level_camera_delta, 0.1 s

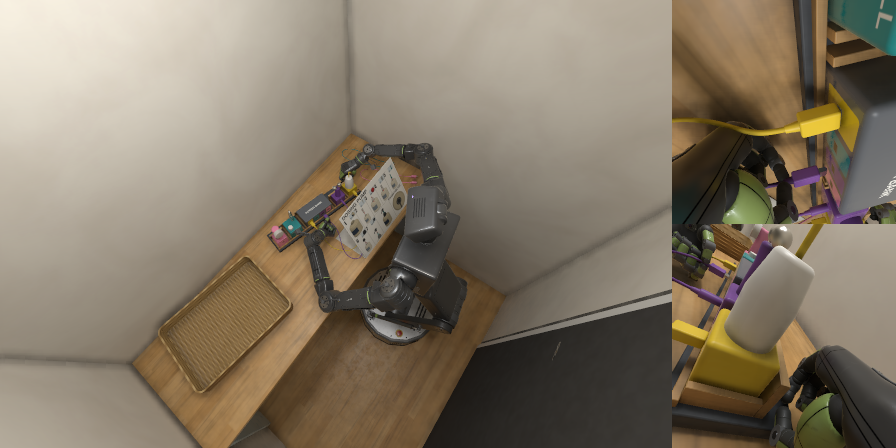R -44 1429 997, -27 94 -21, -89 -32 -32, 0, tips 17 37 106, 19 57 108, 7 43 75, -10 40 66, -21 39 59. L -125 1399 741, 42 4 91, -8 -99 7, 0, tips 18 -38 106, 20 -52 107, 7 -45 62, -10 -43 56, -22 -42 50. Base. Camera 1449, -6 89 45, 100 7 0

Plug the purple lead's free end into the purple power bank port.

R500500500t500500500i500500500m500500500r500500500l500500500 L496500503500500500501t502486492i502514491m500500500r500500500l500500500 B500500500
